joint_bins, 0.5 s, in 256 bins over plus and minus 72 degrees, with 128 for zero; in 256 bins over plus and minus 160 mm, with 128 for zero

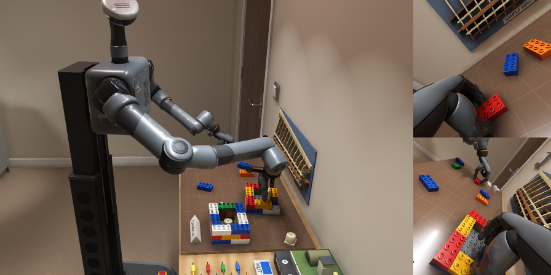R joints 50 36 -50 71 92 -67 -62, 614 -101 84, 0 -1 -100, 0 100 -1, 42, tips 17 17 124, 26 76 125, 6 76 125, -13 40 66. L joints -11 59 -31 117 4 -53 71, 455 328 31, 1 -1 -100, -97 -26 -1, 28, tips 17 -23 123, 25 -67 125, 6 -68 124, -13 -41 58. Torso joints 786. Base. Camera 478 -1283 825, -7 91 -40, 100 8 2

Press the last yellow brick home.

127 122 127 116 128 130 120 112 128 128 128 128 128 128 128 128 128 128 128 128 130 127 127 127 129 127 127 34 128 128 128 128 128 128 128 128 128 128 128 128 128 128 128 128
